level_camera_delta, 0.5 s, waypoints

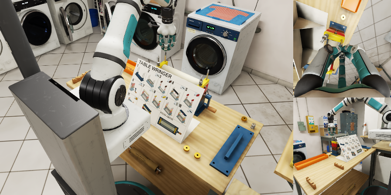R 106 589 1095, 0 100 0, 97 0 23, 13, tips 0 -12 147, 12 -3 147, 9 12 147, -10 14 147, -14 -5 147. Base. Camera 879, 0 67 75, 100 1 0

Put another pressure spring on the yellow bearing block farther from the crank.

R500513499500500500487t501513493i490502495m487488491r510485490l518507489 B500500500
